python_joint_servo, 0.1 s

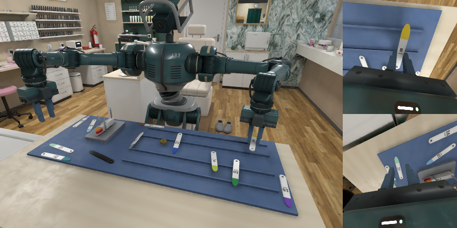R joints 99 39 -88 62 -87 100 -58, 577 -311 126, -1 0 -100, -99 14 1, 30. L joints 99 76 -96 98 -88 92 12, 432 431 62, 1 0 -100, 17 99 1, 17. Torso joints 351. Base. Camera 1073 310 442, -87 -25 -43, -27 96 0
right.servo_j([1.720, 0.688, -1.540, 1.090, -1.521, 1.742, -1.019])
right.gripper.move(0.030)
left.servo_j([1.726, 1.324, -1.680, 1.711, -1.536, 1.598, 0.215])
left.gripper.move(0.017)
torso.move(0.351)
base.move(0.000, 0.000, 0.000)

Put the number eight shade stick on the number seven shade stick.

left.servo_j([1.793, 1.232, -1.706, 1.810, -1.489, 1.629, 0.099])
left.gripper.move(0.000)
